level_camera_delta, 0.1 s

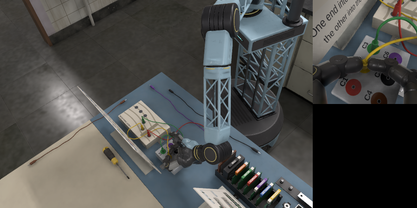R -96 1100 614, -71 62 34, 44 2 90, 5, tips 0 -15 157, 30 96 176, 0 13 159, -30 95 176. Base. Camera 1157, -10 77 63, 99 13 0

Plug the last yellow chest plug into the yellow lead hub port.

R501499500500500500495t500511494i500499500m500479488r500500500 B500500500
